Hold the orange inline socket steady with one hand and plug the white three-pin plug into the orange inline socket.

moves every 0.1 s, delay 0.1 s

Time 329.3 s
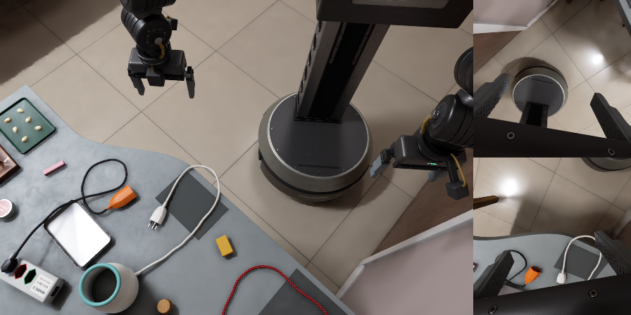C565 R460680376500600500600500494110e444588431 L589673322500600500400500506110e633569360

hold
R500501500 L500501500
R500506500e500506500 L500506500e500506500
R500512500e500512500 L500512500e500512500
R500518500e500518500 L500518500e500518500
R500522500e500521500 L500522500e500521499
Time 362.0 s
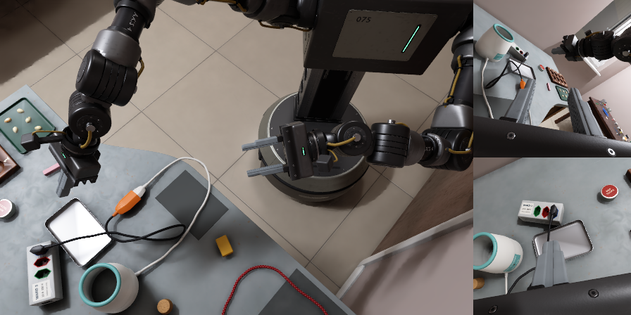C565 R408680311450572452436507577000e459621403 L507668327402511481478443580044e628693347

R467475478482501517500
R476481484486501513500
R487489491492501508500
R495495497
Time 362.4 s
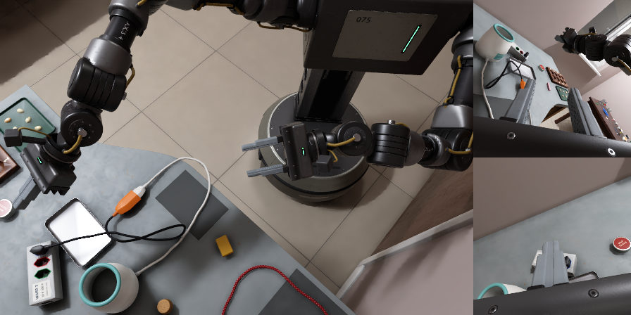C565 R395671302436547439436510576000e456626403 L507668327402511481478443580044e628693347

hold
hold
hold
R500503500e498506502 L500503500e500501499
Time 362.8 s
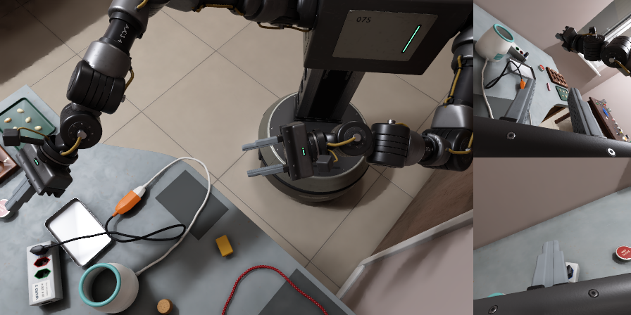C565 R393669301433541438436511576000e456626403 L507668327402511481478443580044e628693347

R500508500e498511502 L500507500e500506499
R500514500e499516501 L500513500e500513500
R500518500e500519500 L500519500e499519500
R501523500e500522500 L501524500e500524500
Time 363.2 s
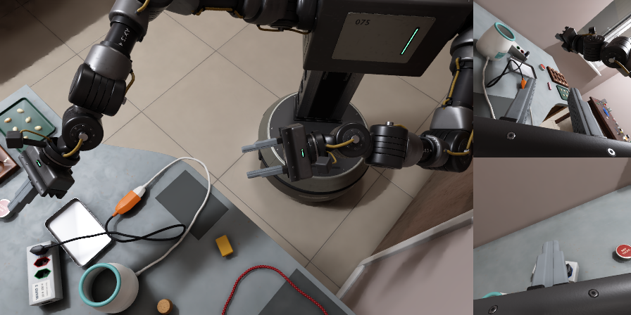C565 R393672301433541438436511576000e456630403 L507671327402511481478444580044e628695347

R501528500e499525500 L501528500e500527501
R500527500e499524500 L500527500e500526501
R500524500e499523500 L500524500e500523500
R500519500e500521500 L500520500e500520500
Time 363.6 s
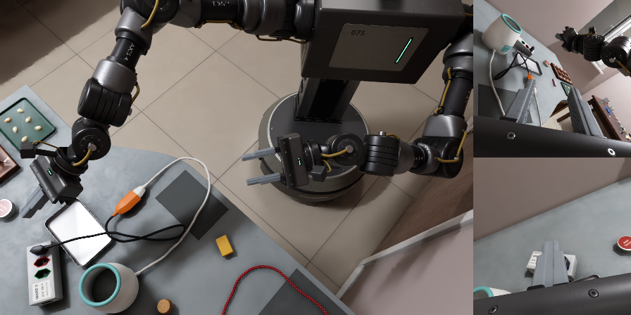C565 R393683301433541438436511576000e455640403 L507682327402511481478443580044e629706347

R501519500e500520500 L501520500e500520500
R501518500e500519501 L501518501e499519500
R500518500e500519501 L501518501e499519500
R500518500e501519501 L500518500e499518500
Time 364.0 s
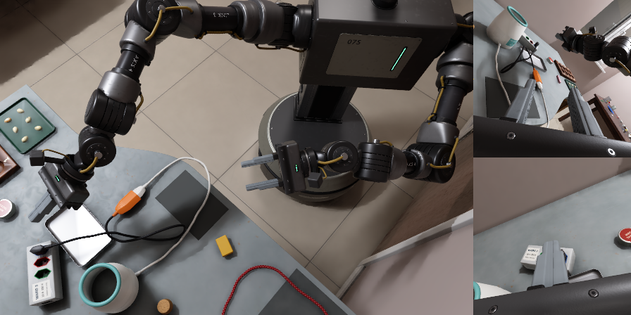C565 R393692301433541438436511576000e455648403 L507690327402511481478443580044e629714347

R500520500e501520500 L500521500e500520500
R501520500e500520500 L500521500e500520500
R500519500e500519501 L501519500e500519500
R500518501e500519501 L501518500e499518500
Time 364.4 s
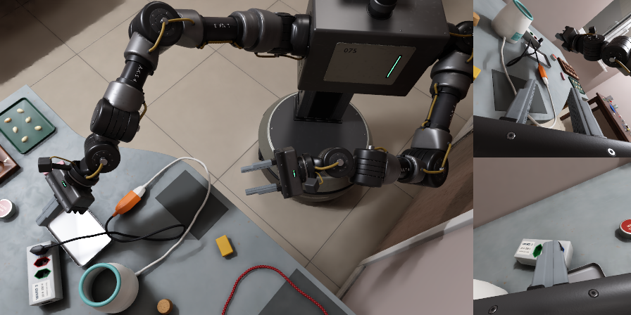C565 R393700301433541438436511576000e455656403 L507698327402511481478443580044e629722347

R500518501e500519501 L500518500e499519500
R501519500e500520500 L500519500e499519500
R501520500e500520500 L500520500e500520500
R500520500e500520500 L501520500e500520500
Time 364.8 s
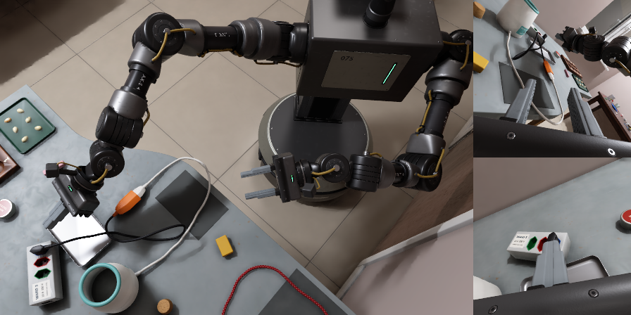C565 R393707301433541438436511576000e455664403 L507706327402511481478443580044e629730347

R500519500e500520500 L500520500e500519500
R500519500e501519500 L500519500e499519500
R500517500e501518500 L500517500e499517499
R501512500e501517501 L501512501e499514499
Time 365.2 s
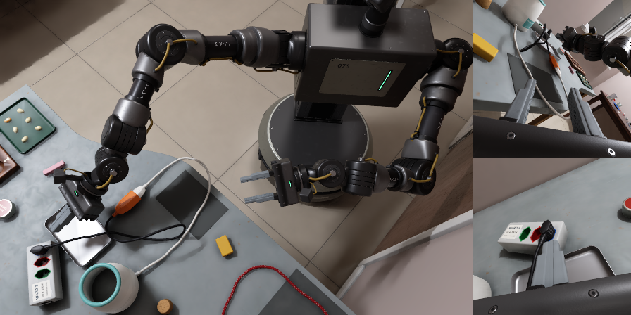C565 R393716301433541438436511576000e455672403 L507714327402511481478443580044e629738347

R501506500e501510501 L501506501e499508499
hold
L500500500
hold
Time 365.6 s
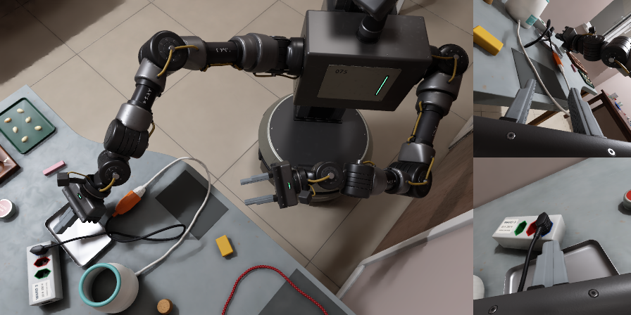C565 R393719301433541438436511576000e456677403 L507718327402511481478444580044e628742347

hold
hold
R496508495
R492515490
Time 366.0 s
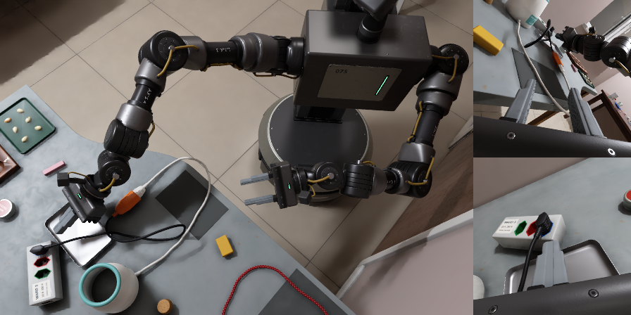C565 R393719301433541438436511576000e456677403 L507718327402511481478443580044e628742347

R488517487
R485512486
R482505488499499501500
R478502489
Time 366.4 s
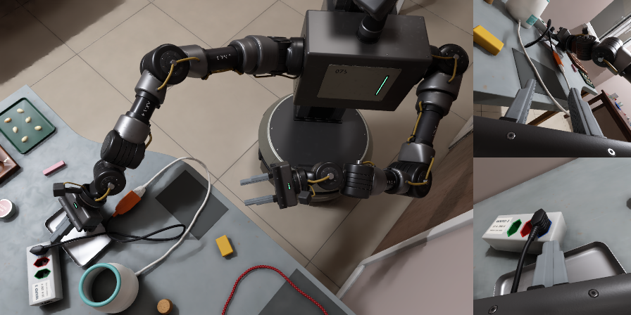C565 R388725296433541438436511576000e457682396 L507718327402511481478443580044e628742347

R475501490499500501500
R475500490
R477499490499500501500
R479499491498500501500
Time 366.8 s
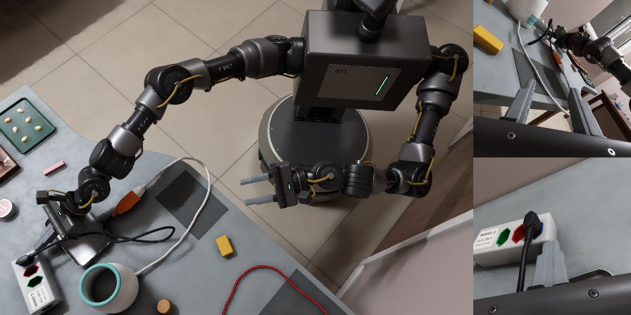C565 R378726291433540437435511575000e459690388 L507718327402511481478443580044e628742347

R486500495499500501500
hold
hold
hold
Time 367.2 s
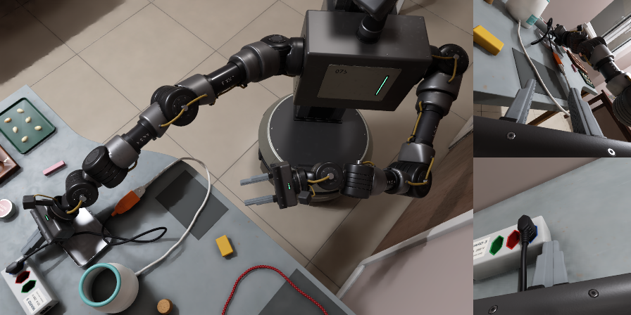C565 R373726289433539436435511575000e462699380 L507718327402511481478443580044e628742347

hold
hold
R504495505
R508490511
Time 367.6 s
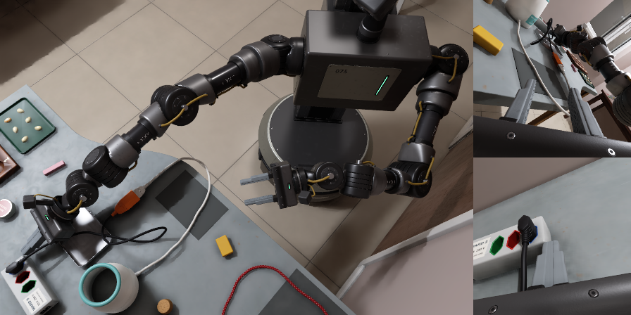C565 R373726289433538436435511575000e462699380 L507718327402511481478443580044e628742347

R510480515
R509475514
R506475511
R505480507
